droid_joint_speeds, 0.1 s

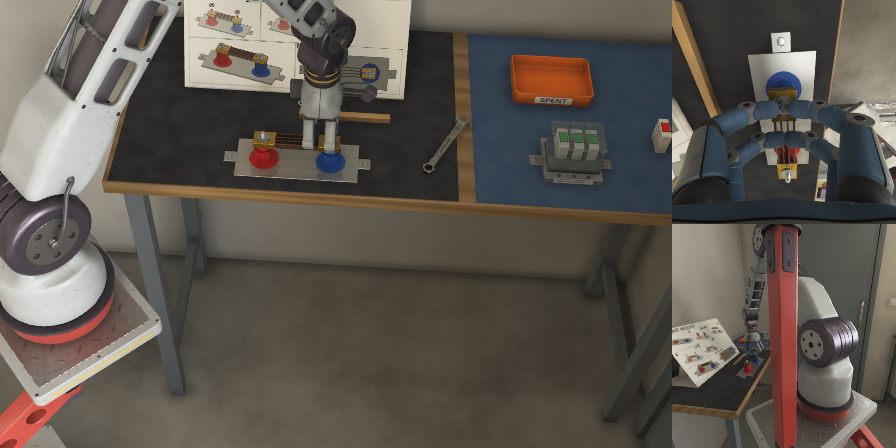R joints -3 36 110 0 34 137, 785 26 911, 0 0 -100, -70 -72 0, 8, tips 19 -12 130, 18 12 130, -18 6 128, -18 -6 128. Torso joints 452. Base. Camera 66 -836 2095, 41 46 -78, 77 -63 3

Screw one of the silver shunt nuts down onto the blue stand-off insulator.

[-0.03, 0.02, -0.05, -0.01, 0.03, 1.75, 1.00, 0.000, 0.000, 0.000, 0.000, 0.000, 0.000, 0.000, 0.010, 0.010, 0.000, 0.000, 0.000, 0.000, 0.000, 0.000, 0.00]
